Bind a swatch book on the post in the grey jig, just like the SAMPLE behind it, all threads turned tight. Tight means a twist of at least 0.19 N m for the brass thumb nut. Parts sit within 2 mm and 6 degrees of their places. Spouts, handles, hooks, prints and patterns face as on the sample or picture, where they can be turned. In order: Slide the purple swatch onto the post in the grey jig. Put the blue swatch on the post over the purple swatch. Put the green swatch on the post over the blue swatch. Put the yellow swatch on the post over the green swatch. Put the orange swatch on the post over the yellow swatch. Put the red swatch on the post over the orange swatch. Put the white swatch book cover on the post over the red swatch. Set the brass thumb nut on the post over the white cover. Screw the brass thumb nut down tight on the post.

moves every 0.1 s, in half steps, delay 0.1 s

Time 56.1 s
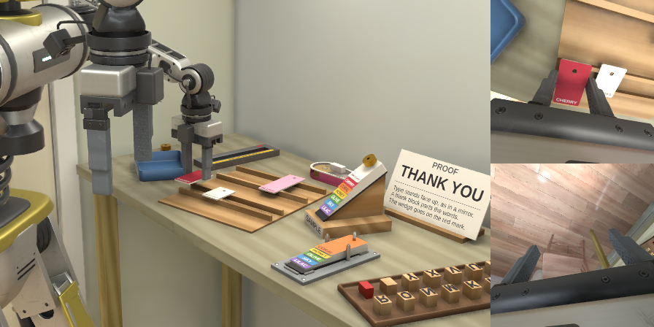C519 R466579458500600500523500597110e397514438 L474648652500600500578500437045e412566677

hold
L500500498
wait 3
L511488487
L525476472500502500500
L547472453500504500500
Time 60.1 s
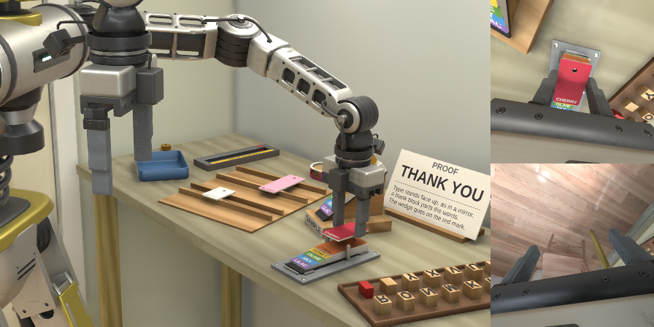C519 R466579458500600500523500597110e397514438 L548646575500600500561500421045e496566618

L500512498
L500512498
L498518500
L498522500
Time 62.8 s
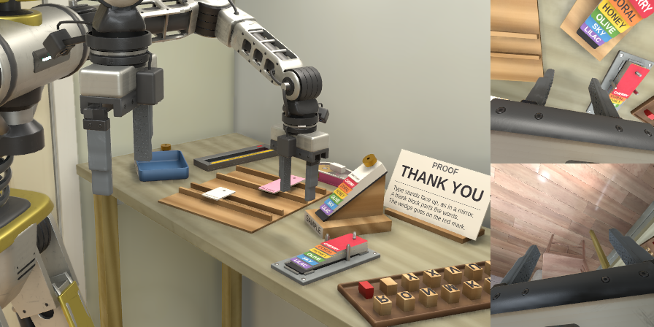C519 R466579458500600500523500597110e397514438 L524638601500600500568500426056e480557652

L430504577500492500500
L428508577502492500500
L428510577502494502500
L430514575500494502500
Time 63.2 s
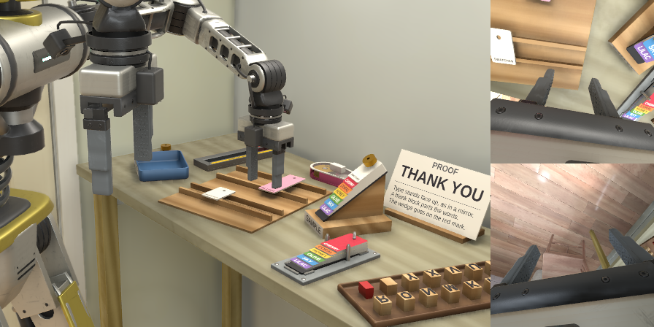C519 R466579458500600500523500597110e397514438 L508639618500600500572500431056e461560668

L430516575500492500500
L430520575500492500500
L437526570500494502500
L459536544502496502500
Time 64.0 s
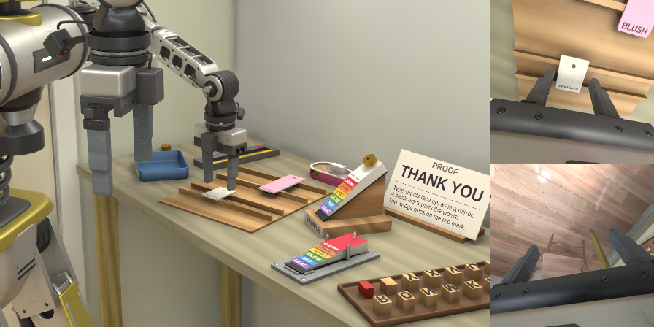C519 R466579458500600500523500597110e397514438 L487649641500600500577500436056e432565678

hold
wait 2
L500498498
hold
hold
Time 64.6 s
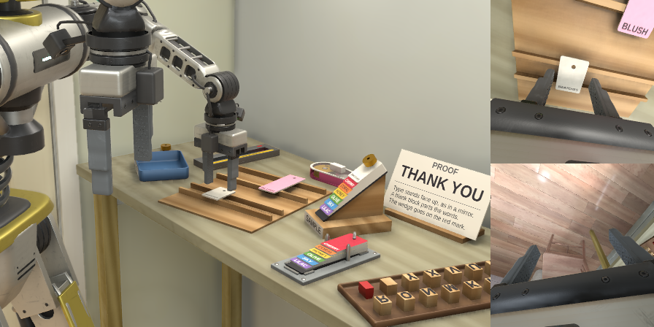C519 R466579458500600500523500597110e397514438 L487650641500600500577500436056e433565678

hold
L500516500
L498530502500498500493
L498524502
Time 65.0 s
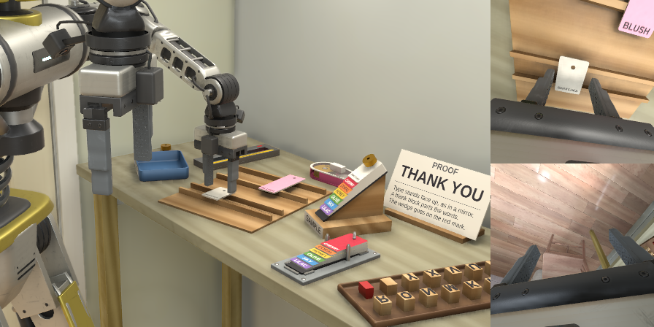C519 R466579458500600500523500597110e397514438 L487652641500600500577500436052e434565677

L498510500
hold
L500500500
L500500500500500500496
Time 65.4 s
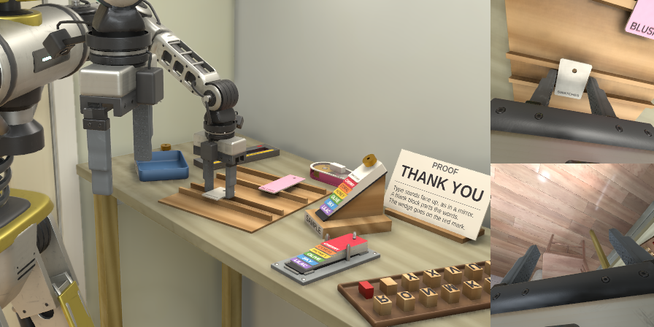C519 R466579458500600500523500597110e397514438 L487654641500600500578500437049e435564677

hold
L500498500
L500492500
L500484500
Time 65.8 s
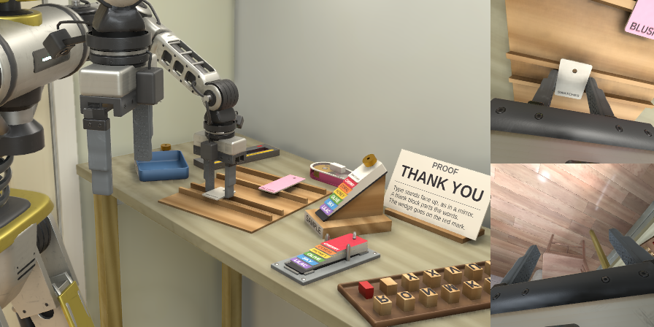C519 R466579458500600500523500597110e397514438 L487654641500600500578500437045e435564677

L500474500500500500497
L500470500500500500509
L500480500500500500490
hold
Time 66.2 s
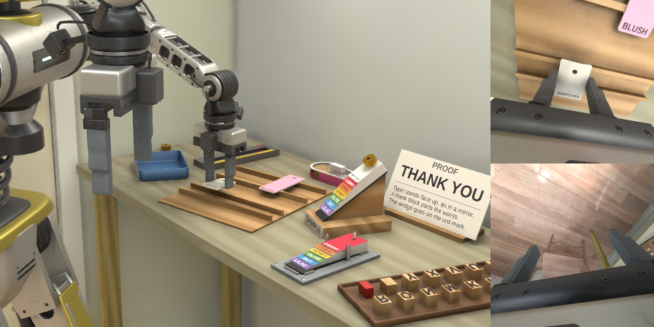C519 R466579458500600500523500597110e397514438 L487649641500600500578500437045e432564678

L502500500500500500504
L502500500500500500508
L500500500
hold
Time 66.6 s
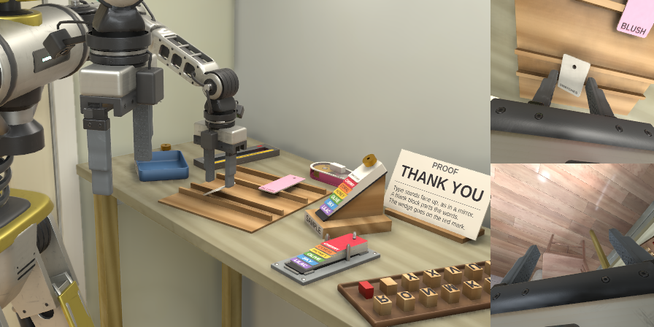C519 R466579458500600500523500597110e397514438 L487648641500600500578500437045e432564678

L500500500
L500500500500500500510
L504506500
L508512501
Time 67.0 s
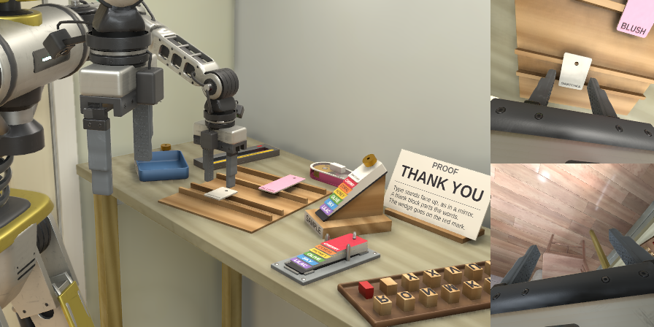C519 R466579458500600500523500597110e397514438 L487648641500600500578500437055e432564678

L506516501
L502520500
L498520500
L498516500498500500497
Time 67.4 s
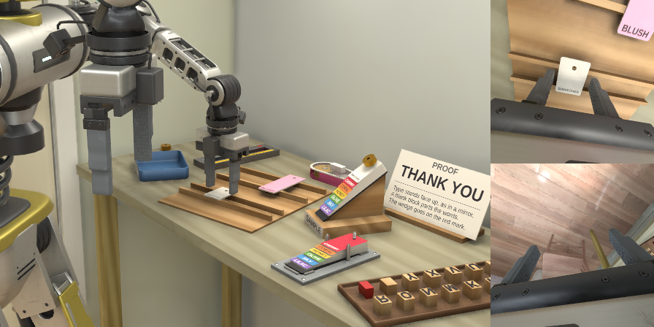C519 R466579458500600500523500597110e397514438 L488652641500600500578500437055e435564677

L500510500
L500506500500498500497
hold
L500502500
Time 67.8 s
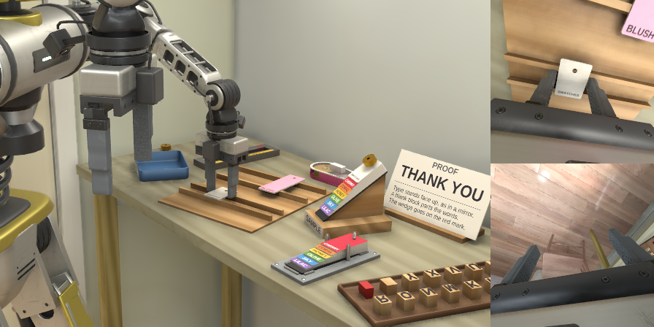C519 R466579458500600500523500597110e397514438 L488654641500600500578500438049e436564677

hold
L500502500500502500497
hold
L500498500500500500497
L500490500
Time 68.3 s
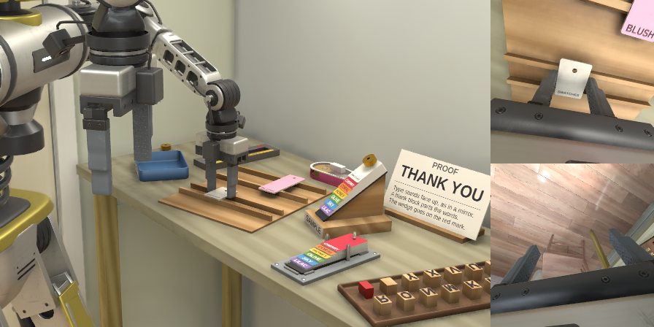C519 R466579458500600500523500597110e397514438 L488654641500600500578500437046e436564677

L500480500
L500470500
L502472500
L500486500500500500496
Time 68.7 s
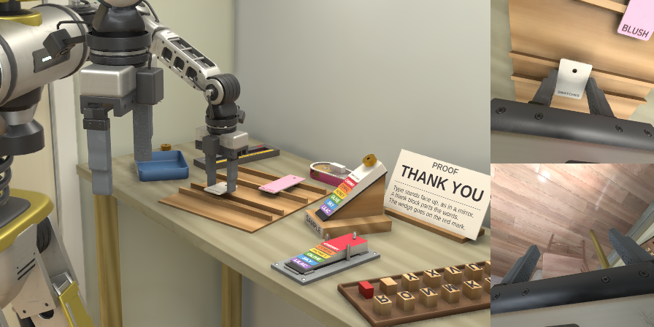C519 R466579458500600500523500597110e397514438 L488650641500600500578500437045e434564678

L500498500500500500509
hold
hold
hold
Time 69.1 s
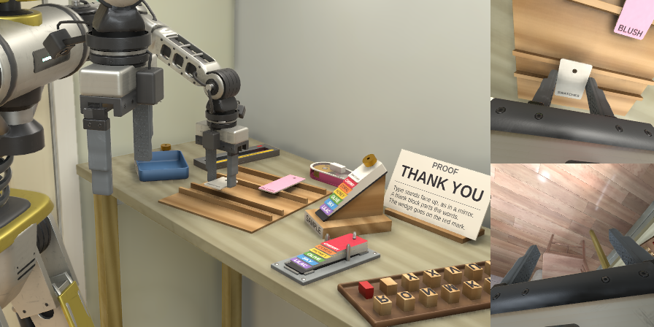C519 R466579458500600500523500597110e397514438 L488648641500600500578500437045e433564678

hold
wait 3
L509486489500502500500
L523476476
L541472456500504500500
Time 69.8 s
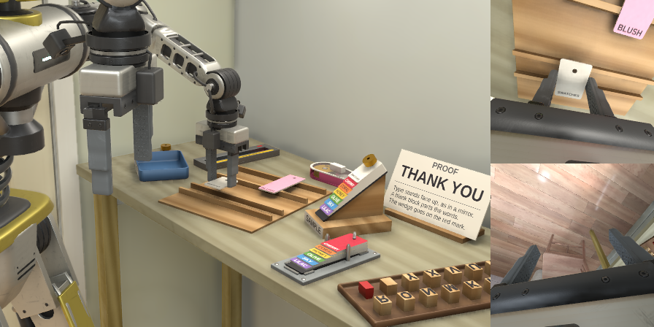C519 R466579458500600500523500597110e397514438 L488648641500600500578500437045e433564678

L557474437500506502500
L568478428500508502500
L568480424500508500500
L568482424500508498500
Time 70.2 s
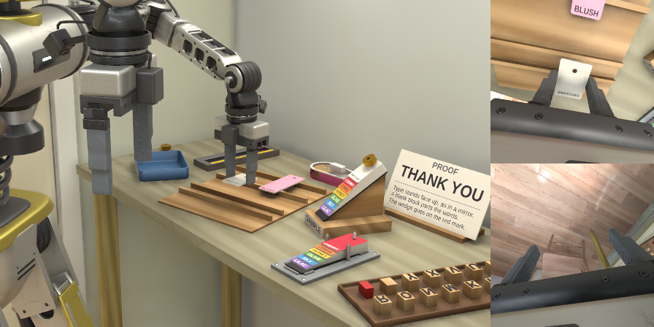C519 R466579458500600500523500597110e397514438 L500641628499600500575500434045e450563673

L568484426500508500500e587488451
L568488424500508500500e582488442
L568492424500508498500e579488436
L568494424500506500500
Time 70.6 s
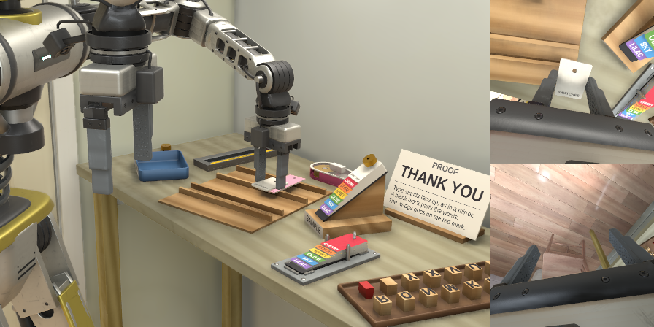C519 R466579458500600500523500597110e397514438 L515638611499600500570501429045e470561662

L570494425498506500500
L568500426498508500500
L568504426500508498500
L568506424500508498500
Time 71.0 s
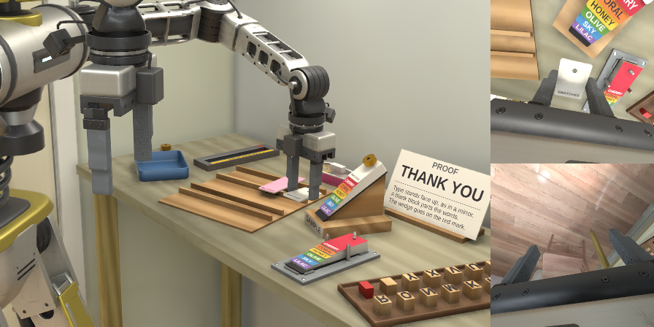C519 R466579458500600500523500597110e397514438 L530637594499600500567501425045e485560646

L566510426500508500500
L559518434500508500500
L550526447
L529532471500502498500
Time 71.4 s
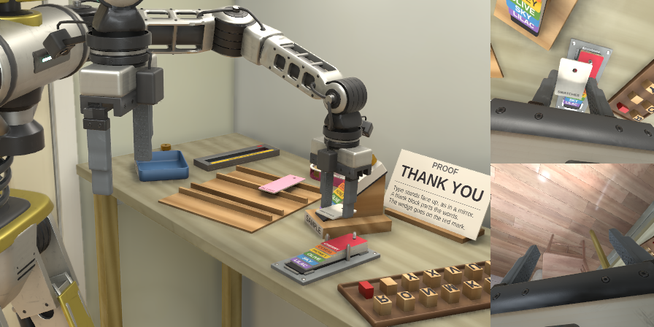C519 R466579458500600500523500597110e397514438 L544640578498600500562501421045e494564625

L509534493
L502522504
hold
L500502502
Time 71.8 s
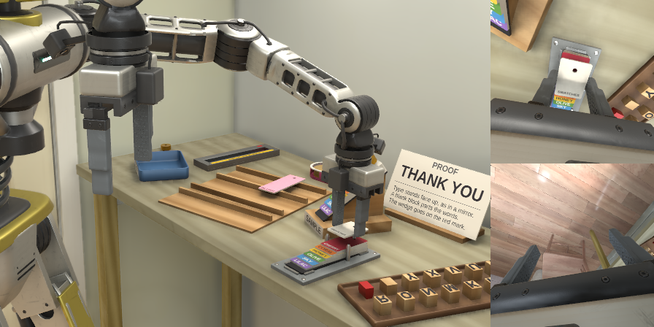C519 R466579458500600500523500597110e397514438 L548646574499600500561501421045e496569618

hold
hold
hold
L500504500
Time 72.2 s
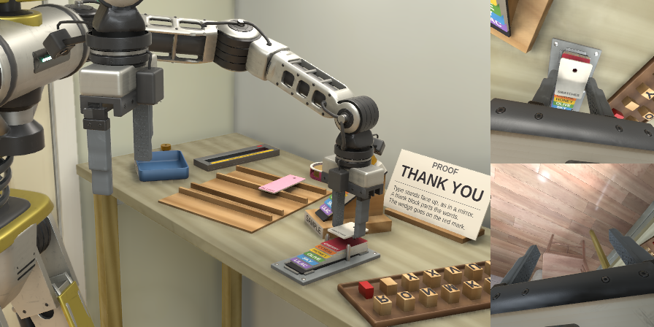C519 R466579458500600500523500597110e397514438 L548646575499600500561501421045e496569618

L500508500
L500512500
L502512500
L500514500
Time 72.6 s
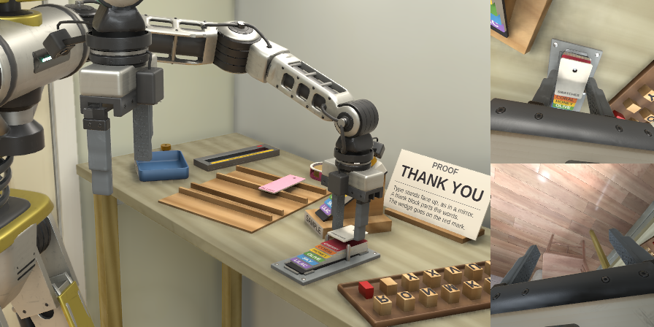C519 R466579458500600500523500597110e397514438 L548648575499600500561501421045e496570618

L500516500
L500512500
L500506500
hold
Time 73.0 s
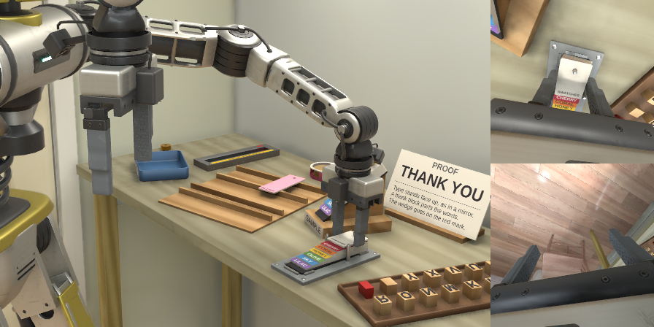C519 R466579458500600500523500597110e397514438 L548651575499600500561501421045e496571617

hold
hold
L500500500498500500503
hold
L500500500500500500507
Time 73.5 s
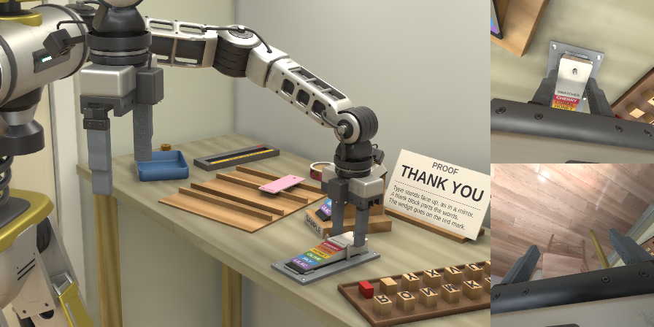C519 R466579458500600500523500597110e397514438 L548651575499600500561500421048e496571617

hold
hold
hold
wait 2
L500476500
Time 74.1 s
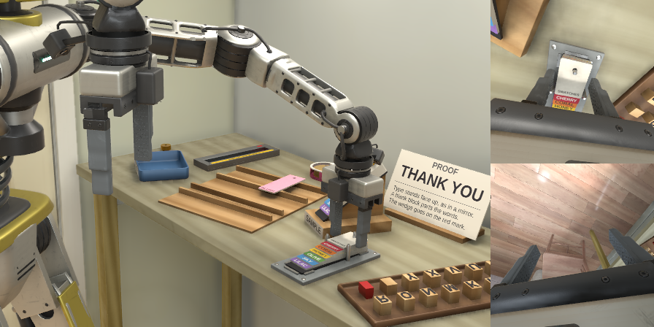C519 R466579458500600500523500597110e397514438 L548651575499600500561500421055e496571617

L497452506500502500500
L481440528500508500500
L464442557500516500497
L452454578500520500500
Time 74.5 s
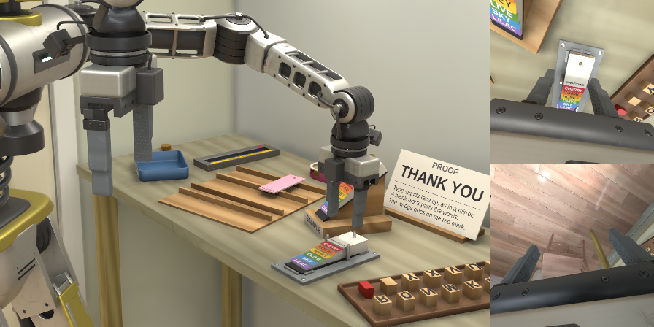C519 R466579458500600500523500597110e397514438 L546641579500600500558500418055e495566623

Re502500500 L445470585500520500500e456470596
L443486589500520502500
L443494591500522502500
L443500591500522502500
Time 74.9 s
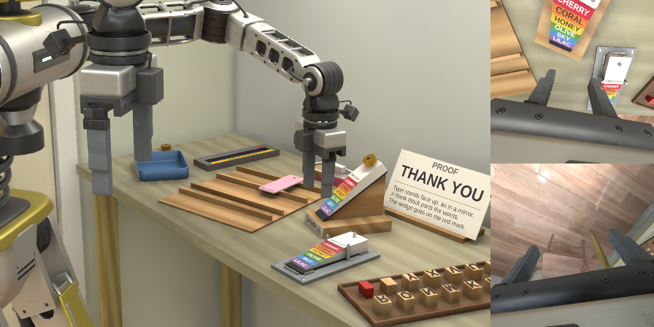C519 R466579458500600500523500597110e397514438 L534635598500600500544500410052e486560644

L443502591500520500497
L443502591500520500496
L443502591502520502500
L443502591502520502500
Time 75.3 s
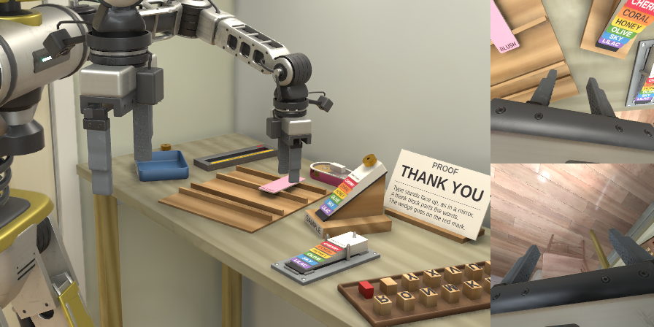C519 R466579458500600500523500597110e397514438 L521635618500600499529499404048e470560662

L443502591500522500500
L443502591500522500500
L443502589500520500500
L445504591500520500500
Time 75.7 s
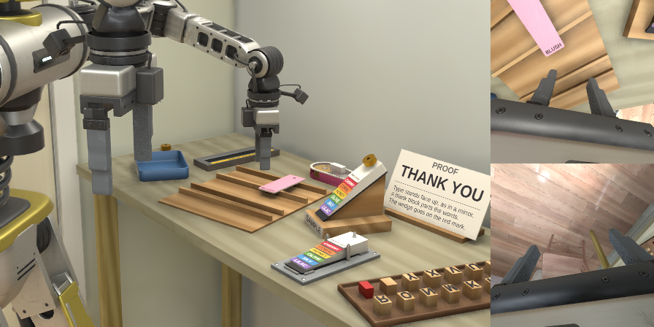C519 R466579458500600500523500597110e397514438 L508635638500600500513500401048e451562673

L445504591500520502497
L443502591502520502500e414514511
L443502591502522500500
L443504589500522500500
